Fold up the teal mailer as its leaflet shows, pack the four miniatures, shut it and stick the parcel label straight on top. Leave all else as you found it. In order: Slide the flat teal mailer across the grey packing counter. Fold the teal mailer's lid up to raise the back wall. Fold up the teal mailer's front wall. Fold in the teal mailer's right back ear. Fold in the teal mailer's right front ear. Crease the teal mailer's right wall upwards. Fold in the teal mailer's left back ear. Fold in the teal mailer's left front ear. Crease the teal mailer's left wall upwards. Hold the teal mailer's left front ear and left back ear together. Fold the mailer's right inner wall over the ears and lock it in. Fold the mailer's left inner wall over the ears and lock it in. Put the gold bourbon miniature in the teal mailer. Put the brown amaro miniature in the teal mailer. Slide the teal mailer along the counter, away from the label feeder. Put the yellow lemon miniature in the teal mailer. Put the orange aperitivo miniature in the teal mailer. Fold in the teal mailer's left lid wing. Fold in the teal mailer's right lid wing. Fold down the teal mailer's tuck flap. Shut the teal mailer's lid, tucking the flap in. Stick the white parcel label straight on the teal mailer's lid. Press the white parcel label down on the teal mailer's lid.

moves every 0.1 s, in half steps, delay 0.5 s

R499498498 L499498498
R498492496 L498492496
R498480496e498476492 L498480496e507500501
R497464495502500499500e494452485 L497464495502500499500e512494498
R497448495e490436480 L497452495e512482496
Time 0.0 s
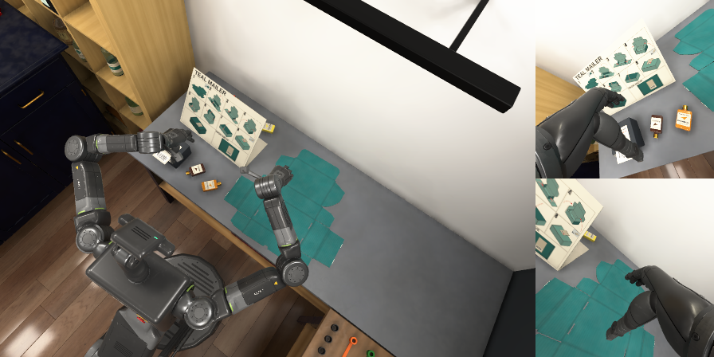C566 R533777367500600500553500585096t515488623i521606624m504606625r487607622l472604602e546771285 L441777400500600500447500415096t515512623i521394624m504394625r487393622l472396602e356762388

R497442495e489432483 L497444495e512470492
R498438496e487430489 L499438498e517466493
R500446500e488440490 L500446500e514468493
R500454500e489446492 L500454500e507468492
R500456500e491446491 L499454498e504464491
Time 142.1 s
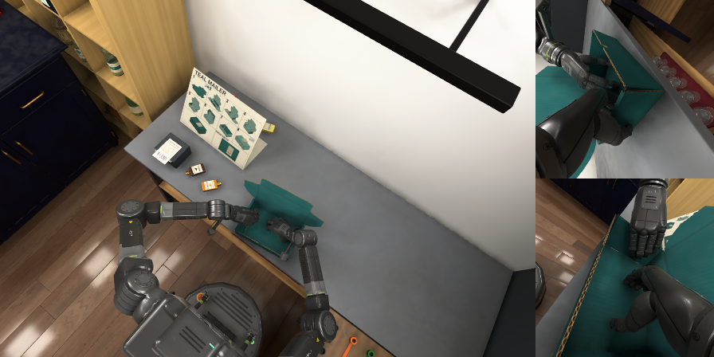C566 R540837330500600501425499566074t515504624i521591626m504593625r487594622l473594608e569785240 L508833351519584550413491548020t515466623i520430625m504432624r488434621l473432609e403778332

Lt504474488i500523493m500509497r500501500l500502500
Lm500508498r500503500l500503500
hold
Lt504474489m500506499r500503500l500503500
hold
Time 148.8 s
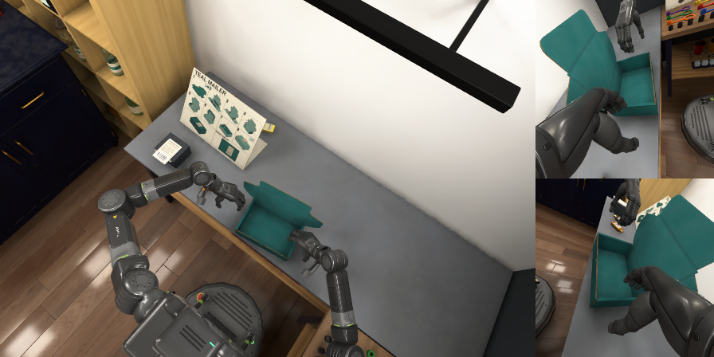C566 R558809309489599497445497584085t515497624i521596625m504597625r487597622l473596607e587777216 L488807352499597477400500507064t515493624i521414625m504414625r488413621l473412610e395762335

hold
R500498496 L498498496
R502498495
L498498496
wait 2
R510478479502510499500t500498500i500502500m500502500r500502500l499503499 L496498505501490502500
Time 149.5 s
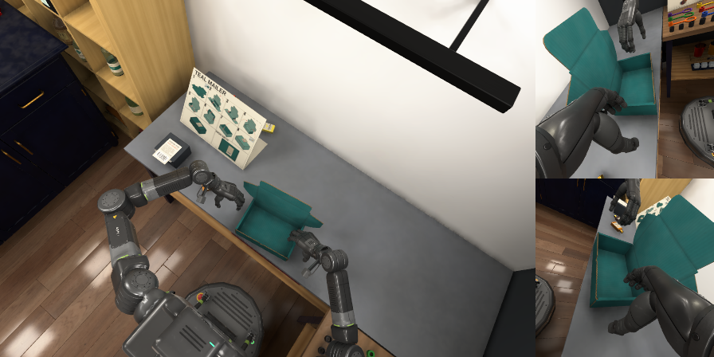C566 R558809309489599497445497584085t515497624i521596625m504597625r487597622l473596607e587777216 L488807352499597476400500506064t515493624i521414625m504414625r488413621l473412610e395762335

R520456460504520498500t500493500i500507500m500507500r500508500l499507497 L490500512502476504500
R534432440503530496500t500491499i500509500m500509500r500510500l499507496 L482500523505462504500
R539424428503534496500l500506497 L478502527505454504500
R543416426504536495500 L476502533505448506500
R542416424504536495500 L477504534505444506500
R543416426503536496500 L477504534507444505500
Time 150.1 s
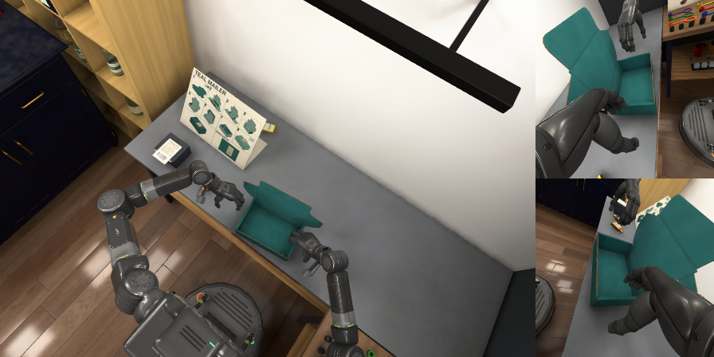C566 R560807307490599498449496586087t515496624i521598625m504598625r487598622l472597606e589775211 L487807353499597476400499502064t515493624i521414625m504414625r488413621l473412610e393761334

R545416425503538496500 L476504537505442506500
R543416426503538496500 L475504535505442506500
R543418426504536495500 L477504534506444508500
R543416426504536495500 L475504535506444508500
R542420429503536496500 L478502536505444506500e505498504
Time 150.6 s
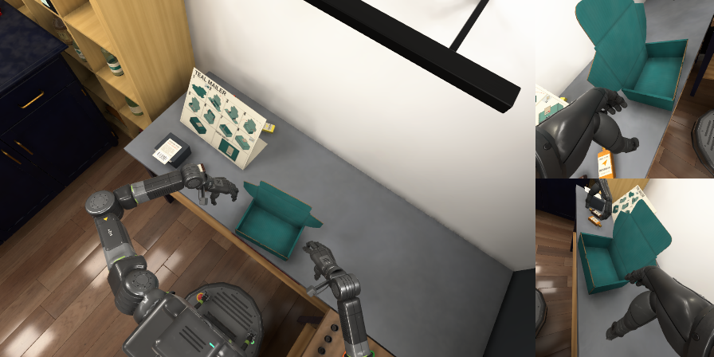C566 R569790292493600504473495596096t515488623i521604625m504606625r487607622l472603603e594768195 L483808360503598480406496465064t515493624i521414625m504414625r488413621l473412610e387758332

R536428439503532496500 L478504536505442506500
R529442451501526497500 L476504537505442506500
R517468471502514499500 L478504536505444506500
R508486489500506500500 L477504539506444508500
L478506536506444508500
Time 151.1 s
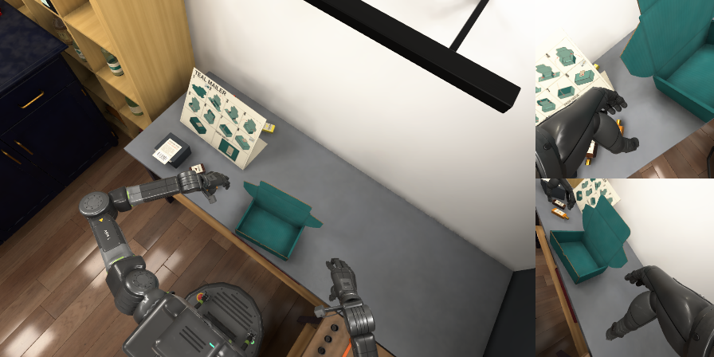C566 R581767272499600509508491599096t515488623i521604625m504606625r487607622l472604603e595752172 L476809370505599488438494422064t515493624i521414625m504414625r488413621l473412610e384756331

L478508536505444506500
L478518536505444506500
L481532532505448506500
L487548523503464505500
L492556511502482504500
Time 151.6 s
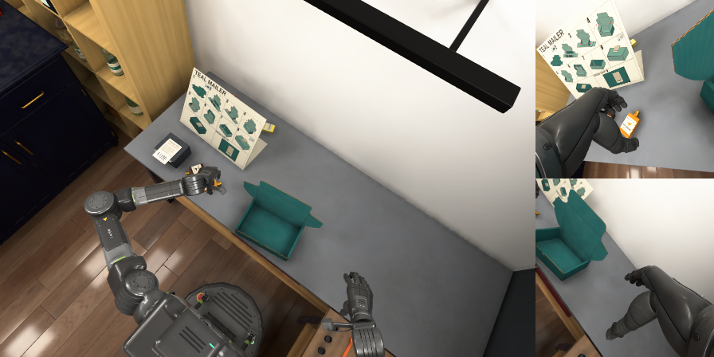C566 R586757264502599510523489597096t515488623i521604625m504606625r487607622l472604603e593747167 L470811379504600495482496402064t515493624i521414625m504414625r488413621l473412610e389759333

L497540504501494502500
hold
hold
L499498498
hold
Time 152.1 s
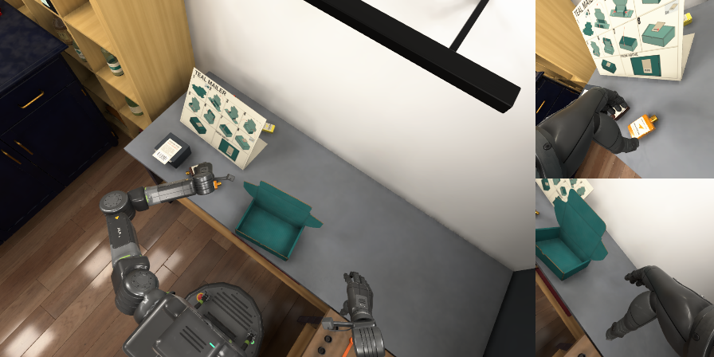C566 R586757264502599510523490597096t515488623i521604625m504606625r487607622l472604603e593747167 L466817387501600499521499402064t515493624i521414625m504414625r488413621l473412610e396765335

hold
hold
R498500501 L499498503
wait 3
L503526501t500498500i500502500m500502500r500502500l499500500
L503552501t500495500m500501500l499501500e510514497
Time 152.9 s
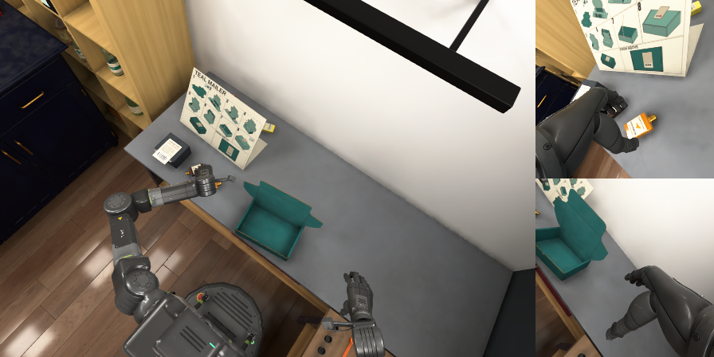C566 R586757264502599510523490597096t515488623i521604625m504606625r487607622l472604603e594747167 L465822387500600500523500403064t515493624i521414625m504414625r488413621l473412610e397767334

L503564501t500498500m500502500l499499500
L501552502l500503500
L500542500l500498499
L497532499t500501500l500500499
L500516500l500497499
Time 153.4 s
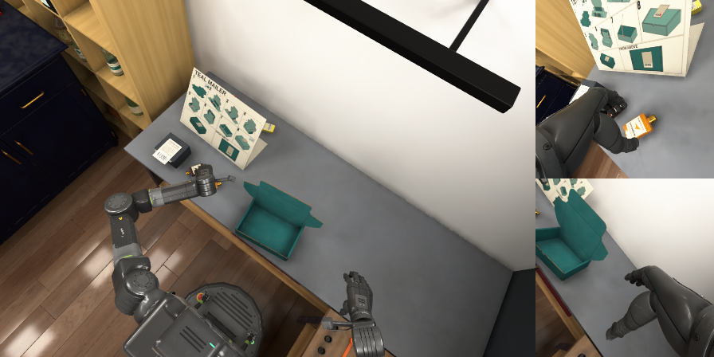C566 R586758264502599510523490597096t515488623i521604625m504606625r487607622l472604603e594747167 L466825388500600500523500403063t515492624i521415625m504414625r488414621l473413610e397768334

hold
L500498500
Lt500497500i500503500m500503500r500503500l500503500
Lt500491500i500508500m500508500r500508500l500509500
Lt500488500i500512500m500512500r500512500l499512500
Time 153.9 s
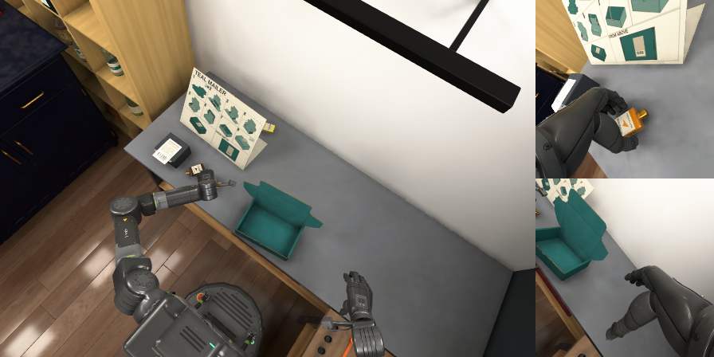C566 R586758264502599510523490597096t515488623i521604625m504606625r487607622l472604603e593747167 L466837388500600500523500403060t515490624i521416625m504415625r488415621l473414609e400772333

Lt500489500i500512500m500512500r500512500l499511500
Lt500501500i500499500m500499500r500504500l500503500
Lt500495499i500499499m500497499
Lt500488498i500501499m500497499
Lt501487498i500505499m500501499r500502500
L499496498t500487498i500509499m500505500l500501500
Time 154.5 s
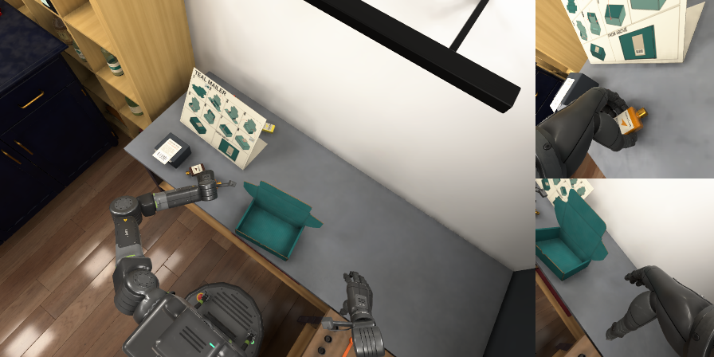C566 R586758264502599510523490597096t515488623i521604625m504606625r487607622l472604603e593747167 L466837388500600500523500403044t515483624i521424626m504424625r488424622l473423609e400773333

L499486498i500510499l500504500
L500472500r500504499
L501448502t500487498
L500432500
L497448499
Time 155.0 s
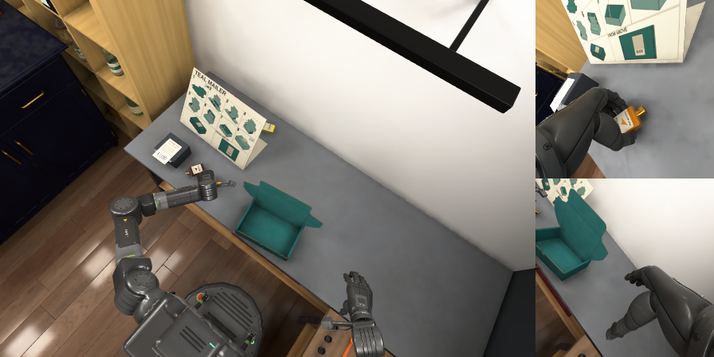C566 R586758264502599510523490597096t515488623i521604625m504606625r487607622l472604603e593747167 L466837388500600500523500403042t516481624i521424625m504424625r487425622l473424609e400773333

L499476498
hold
hold
hold
hold
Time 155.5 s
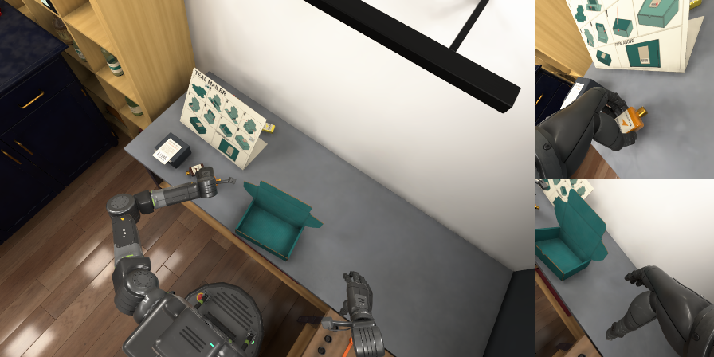C566 R586758264502599510523490597096t515488623i521604625m504606625r487607622l472604603e593747167 L466827388500600500523500403042t516482624i521425625m504425625r487426622l473428609e398770334

L504472495
L512446489500504500500
L536436470500510500500e508482512
L559448449500518500500
L579468432500522500500
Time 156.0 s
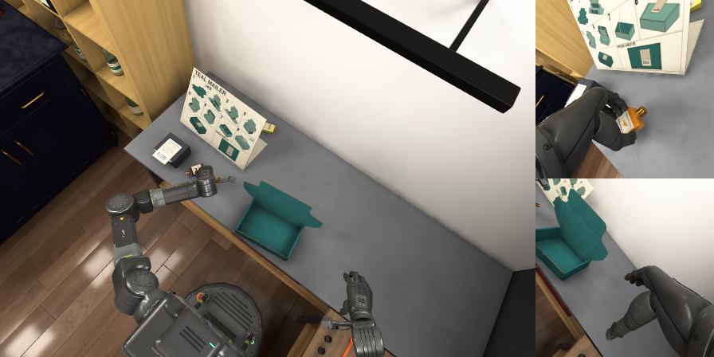C566 R586758264502599510523490597096t515488623i521604625m504606625r487607622l472604603e593747167 L466826388500600500523500403042t515481624i521425625m504425626r487428621l473428609e398769334

L584484427500524500500
L587492425500524500500
L588492427500524500500e561518509
L587492425500524500500e565516509
L586492426500524500500
